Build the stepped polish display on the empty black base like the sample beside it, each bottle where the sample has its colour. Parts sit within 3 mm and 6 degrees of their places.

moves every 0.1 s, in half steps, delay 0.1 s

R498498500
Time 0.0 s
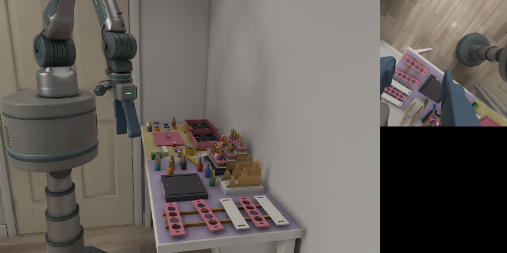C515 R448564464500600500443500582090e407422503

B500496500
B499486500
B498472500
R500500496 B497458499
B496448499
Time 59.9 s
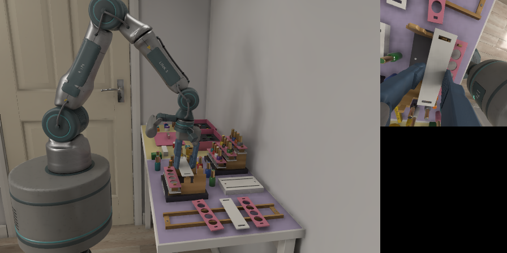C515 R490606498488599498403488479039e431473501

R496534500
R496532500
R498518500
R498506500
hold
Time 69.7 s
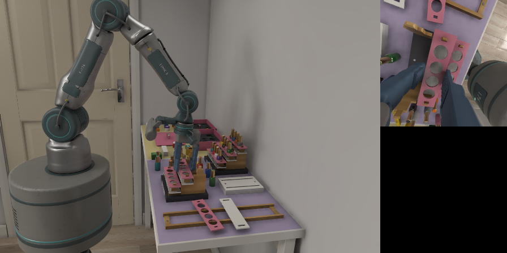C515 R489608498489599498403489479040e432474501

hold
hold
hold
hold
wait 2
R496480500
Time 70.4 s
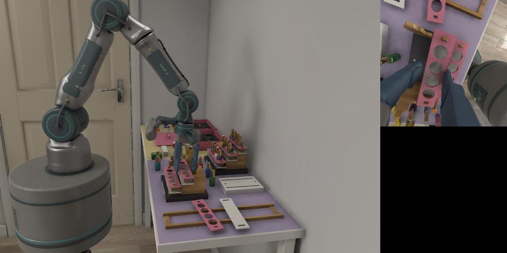C515 R489608498489599498403488479047e432474501

R494462500
R494442500
R494438500
R498440500
R498452500
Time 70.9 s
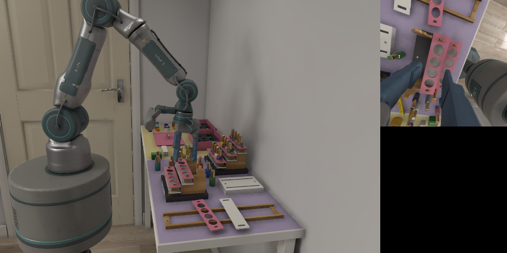C515 R489596498489599498403489479047e423470501

R498466500
R498480500
R498490500
hold
hold
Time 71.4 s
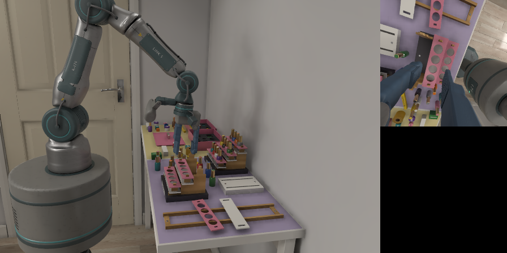C515 R489591497489599498403488479047e421469501

hold
B501503500
B505512500
B511526500
B516539500
B520550500
B523556500
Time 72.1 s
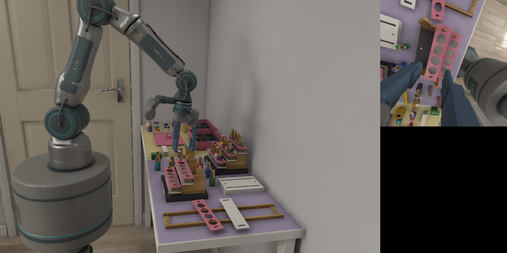C515 R487591507489599498403488479047e418469511

B524559500
B523558501
B521553501
B518544500
B514533500
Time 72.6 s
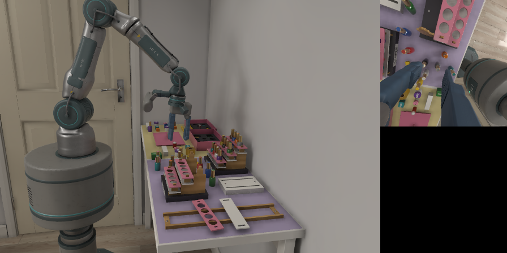C515 R480591538489599498403488479047e412469541

B508519500
R498498498500500500500
R500498496
hold
hold
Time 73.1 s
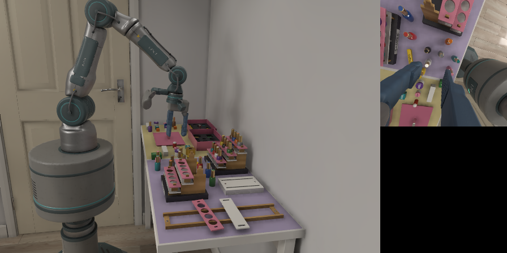C515 R478591547489599497403488479047e410469551

hold
hold
hold
R505492488500500500503
R516486469500500500503
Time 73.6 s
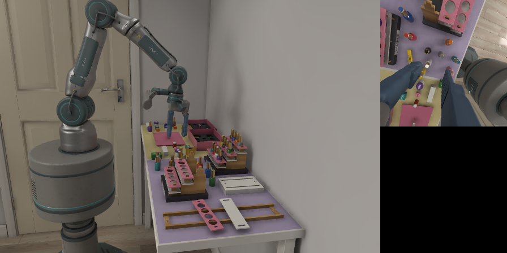C515 R478591547489599497403488479047e410469551

R532488441500500500503
R542494421500500500503
R553498406
R554498400498500502500
R556498397
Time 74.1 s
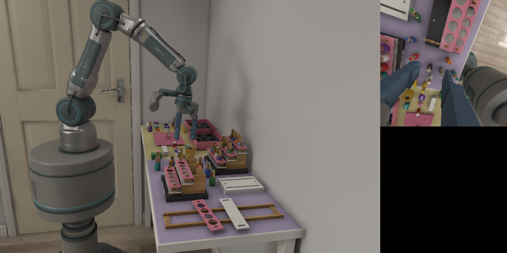C515 R489590529488599498403488479050e417472545

R554498400
R554498400
R556500399
R556502399498500500500
R556504399
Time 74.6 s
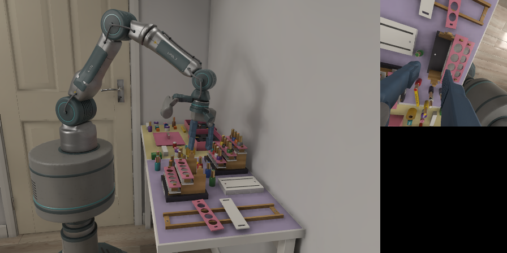C515 R505590500487599498403486479050e434483531

R556508399498500500500
R554514400
R555522402
R553528404498500500500
R553538408
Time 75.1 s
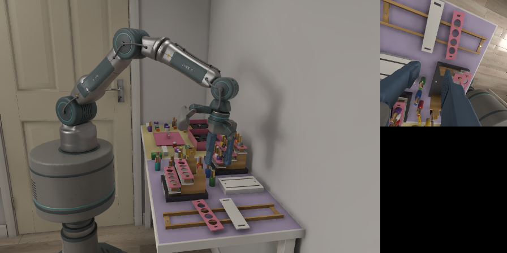C515 R520595474485599498403485479050e448501516

R549550412
R542564425
R534572441
R521570464
R513560481
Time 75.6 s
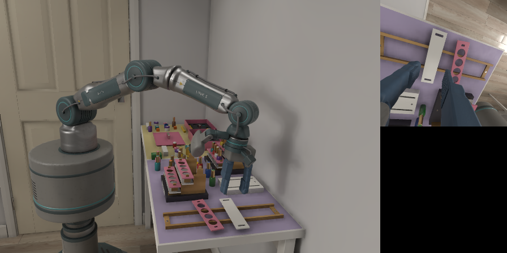C515 R529610457485599498403485479050e457522506

R503542492
R500526498
R498510500
hold
hold
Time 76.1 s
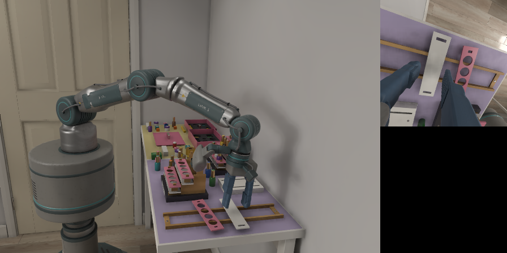C515 R531618455485599497403485479050e460530504

R496498502
hold
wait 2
R496512500
R496526500498500500500
R496530502
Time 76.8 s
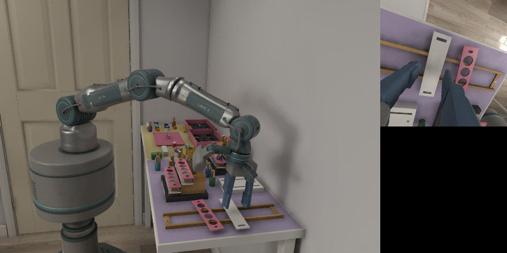C515 R531619456486599497403485479050e460530504

R498520502
R500514502
R500512502
hold
R498500500
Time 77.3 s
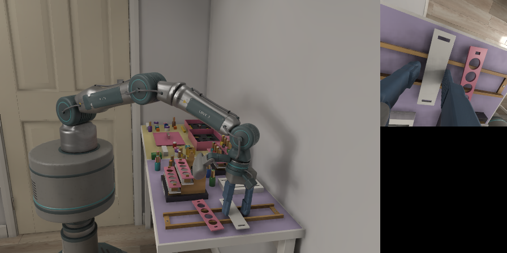C515 R531626456485599496403485479050e461533504

hold
R496498500500500500460
R496498500500500500460
R496496500500500500460
R498496500500500500490
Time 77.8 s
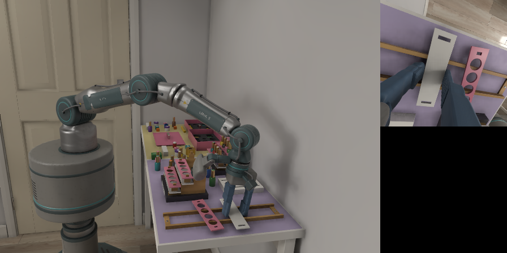C515 R531626456485599496403485479040e461534503

R498496502500500500490
R496496502500500500490
hold
hold
R498498500
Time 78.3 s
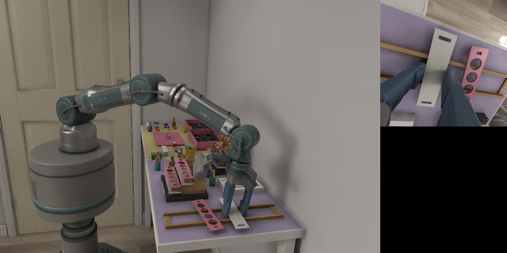C515 R531626456485599496403485479039e461534504

hold
hold
hold
R496474502
R496448502
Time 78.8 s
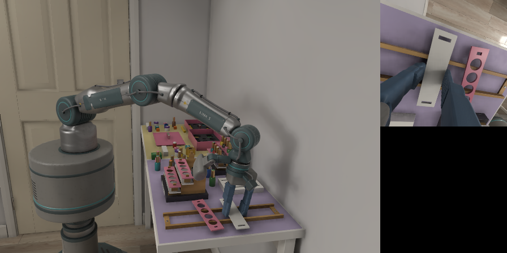C515 R531626456485599497403485479039e462534503

R491418509
R485404517
R474398532
R465406547
R455422564
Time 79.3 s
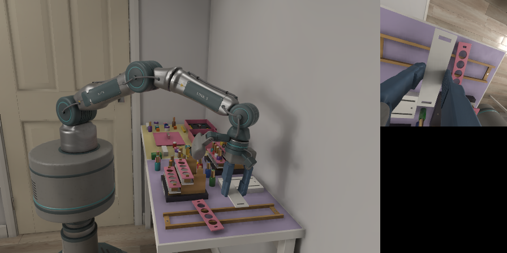C515 R529607459485599496403485479039e457521507

R448438574
R440454581
R438468585
R436480587
R436490587
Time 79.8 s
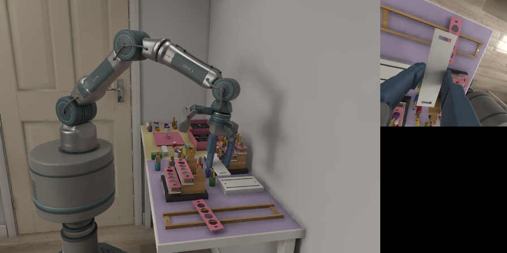C515 R516593478486599496403485479039e444496519

R440494583
R446498574
R456504560
R469512542
R482514523
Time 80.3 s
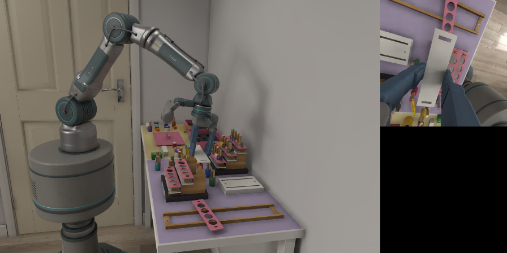C515 R502593497485599496403485479039e433483530

R493512509
R496506502
hold
hold
hold
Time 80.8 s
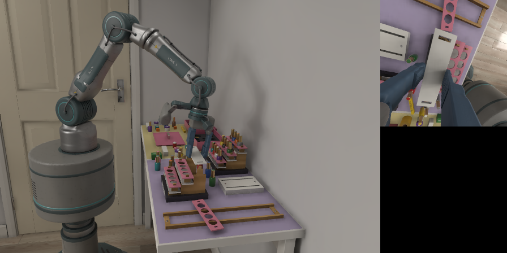C515 R500596500485599496403484479039e433483531

R498498500
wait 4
R498502500
R498508498
R498512498
R498514500
R498522502
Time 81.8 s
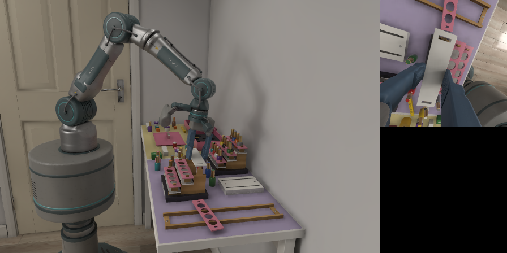C515 R500597500485599497404484479039e434483531

R498530502
R498534500
R498532500500500498500
R496518500
hold
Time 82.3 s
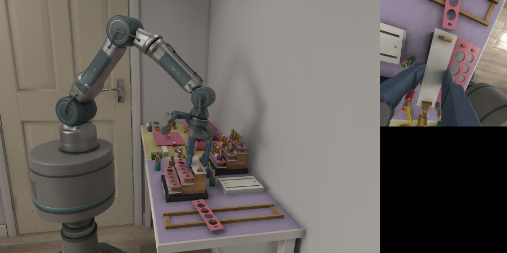C515 R500605500485599497404484479039e437486529

R498498500
R498498500
hold
R498498500500500500510
R498498500500500500507
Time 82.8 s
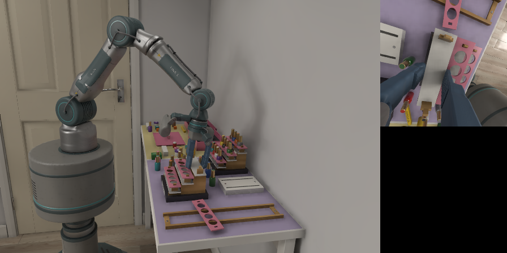C515 R500606500485599496403485479039e437486529

hold
hold
hold
hold
R496484500
R494470500
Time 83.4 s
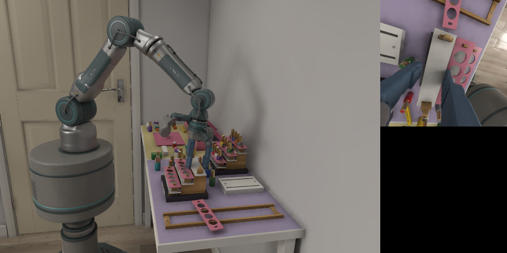C515 R500606500485599497403485479047e437486529

R494464498
R497468492500498500500
R505470465500496500500
R511470437500494498503
R515480407500494498500
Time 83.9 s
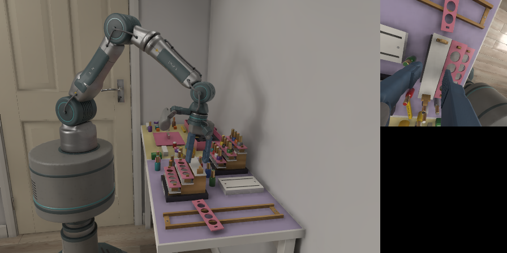C515 R500599498485599496404485477047e435484529

R518492392500492498500
R521500386500492498500
R521504386500492498500
R520516388500492498500
R518534396500492496500
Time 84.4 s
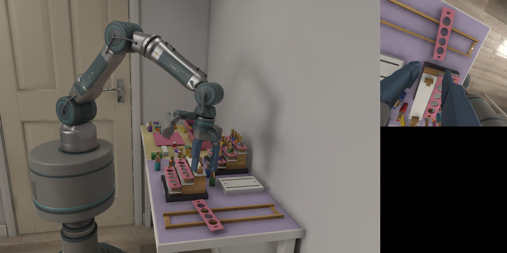C515 R506598471487599497405487471050e439493516

R516558415
R511572437498496498500
R507572463
R503560484498498498500
R498540496
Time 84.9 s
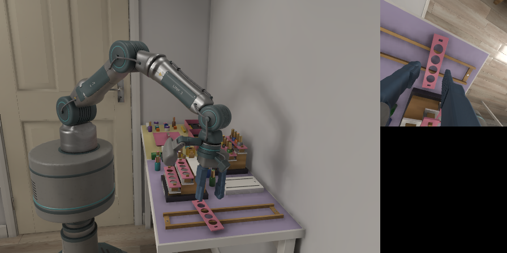C515 R510612451488599497407488467050e446508503

R498524498
R498510500
hold
hold
hold
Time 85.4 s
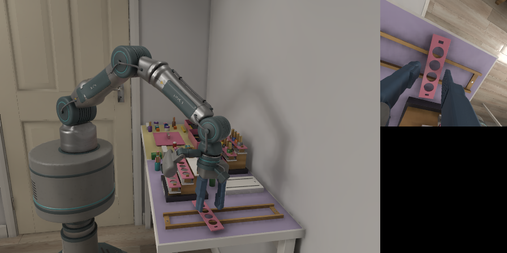C515 R510619450489599496407488466050e448511502

hold
R498512500500498500500
R498526502
R498528502
R500518502
R500514502
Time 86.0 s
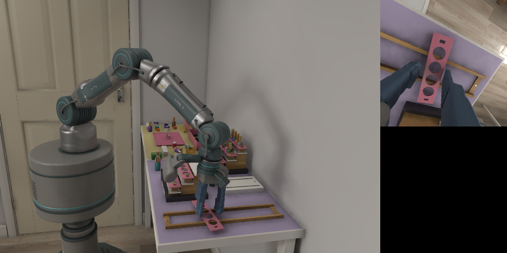C515 R510624450489599496407488466050e449513501

R500512502
R500506502
hold
R498498500
R498498500500500500460
R498498500500500500460
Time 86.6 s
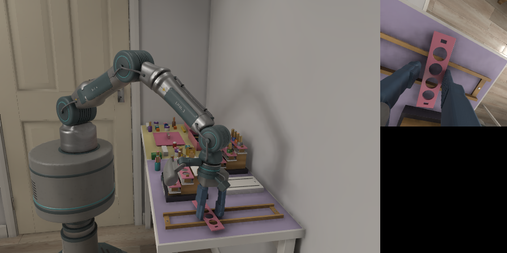C515 R510626451489599496407488466050e450514501

R498496500500500500460
hold
R496496500500500500490
R496498500500500500490
R498498502500500498490
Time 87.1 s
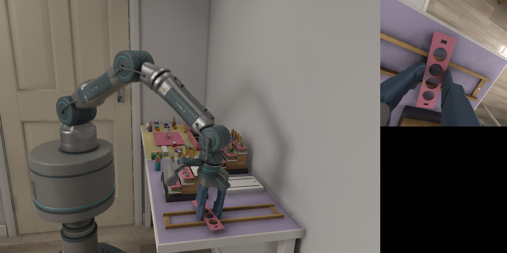C515 R510626450488599496407488465040e450515501

hold
R498496500
hold
hold
hold
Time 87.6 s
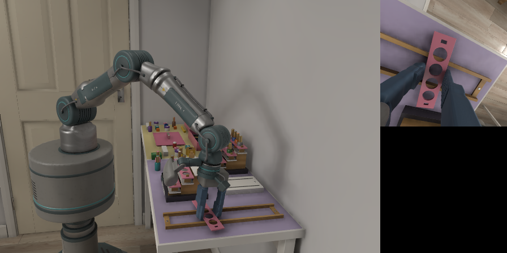C515 R510626450489599496407488466040e450514501

hold
R496474500
R496448500500502500500
R498418500500504500500
R496404504
R495394514502506500500
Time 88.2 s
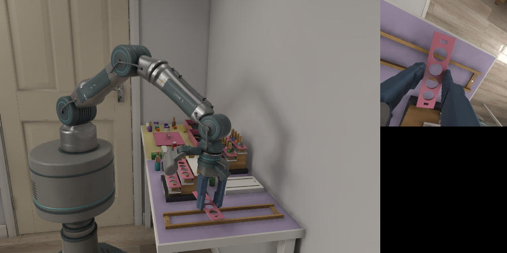C515 R510612451489599496406488467040e446508503

R490398531502506500500
R486414557500506502500
R480436582500506502500
R477460596500506500500
R476476602502506500500
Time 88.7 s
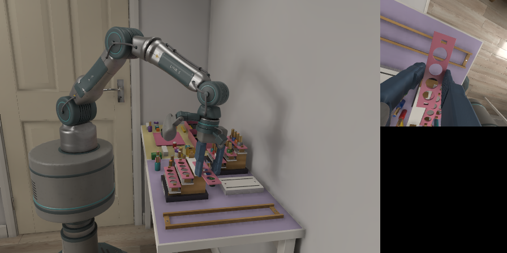C515 R508594464489599496405488472040e440496511

R476490606502506500500
R476496606502506500500
R476498600
R479498588502504502500
R483504569502504502500
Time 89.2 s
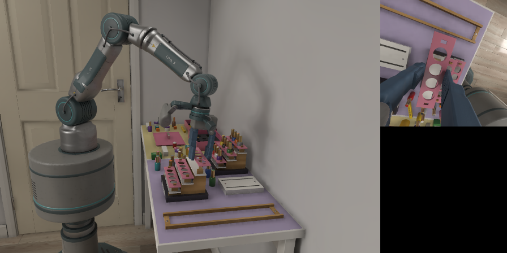C515 R502592492489599497403488477040e432483527

R488512551
R492514529502502500500
R495512510
R498506500
R498502500
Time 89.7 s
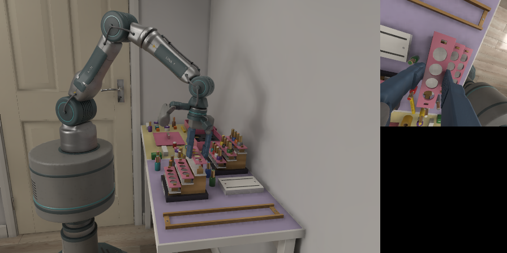C515 R501596499488599498403488478040e432482530

hold
hold
hold
R496500500498500498500
R494504500
R494510502
